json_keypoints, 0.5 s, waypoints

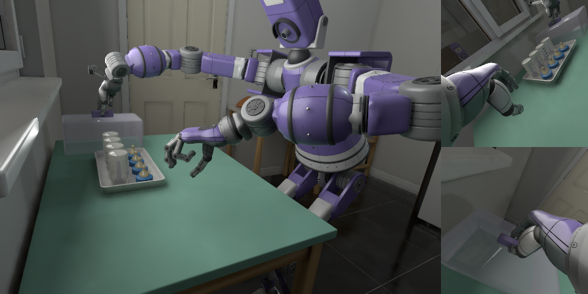R 671 -455 921, 17 0 -98, 3 -100 0, 10, tips 15 34 124, 23 59 126, 6 60 125, -10 42 56. L 539 125 898, 29 -21 -93, -75 55 -36, 40, tips 15 -20 124, 24 -75 125, 7 -74 125, -10 -40 66. Base. Camera 750 676 1142, -46 -83 -30, -88 47 7
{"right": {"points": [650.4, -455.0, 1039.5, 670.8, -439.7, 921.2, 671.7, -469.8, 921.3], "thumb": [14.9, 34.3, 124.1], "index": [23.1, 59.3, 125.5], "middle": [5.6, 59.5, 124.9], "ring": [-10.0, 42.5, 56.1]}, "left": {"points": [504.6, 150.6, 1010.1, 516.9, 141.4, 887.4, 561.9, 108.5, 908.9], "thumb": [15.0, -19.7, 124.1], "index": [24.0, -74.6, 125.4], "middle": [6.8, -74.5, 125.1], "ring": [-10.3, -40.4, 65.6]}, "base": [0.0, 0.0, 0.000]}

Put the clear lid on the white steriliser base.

{"right": {"points": [621.3, -441.7, 1143.6, 640.7, -428.1, 1025.5, 644.1, -447.8, 1025.5], "thumb": [18.3, 63.5, 111.2], "index": [21.1, 43.6, 119.3], "middle": [5.2, 45.9, 118.2], "ring": [-10.0, 42.5, 56.0]}, "left": {"points": [504.5, 150.6, 1010.1, 516.7, 141.5, 887.4, 561.9, 108.4, 909.0], "thumb": [14.9, -20.1, 124.1], "index": [24.0, -74.1, 125.4], "middle": [6.7, -74.1, 125.1], "ring": [-10.4, -40.9, 65.4]}}
